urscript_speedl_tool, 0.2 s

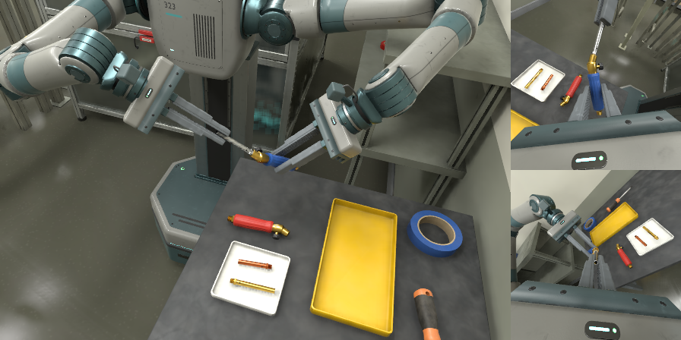R -43 451 547, 83 56 -4, -49 69 -53, 9. L 81 536 568, -69 72 3, -26 -29 92, 26. Camera 680, 4 70 71, 100 -5 0

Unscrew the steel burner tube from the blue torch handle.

speedl(in_tool([-0.005, -0.003, 0.000, -0.01, -0.01, 2.09]), a=5) # right
rq_move(212) # right
speedl(in_tool([0.000, 0.000, 0.000, 0.00, 0.00, 0.00]), a=5) # left
rq_move(222) # left
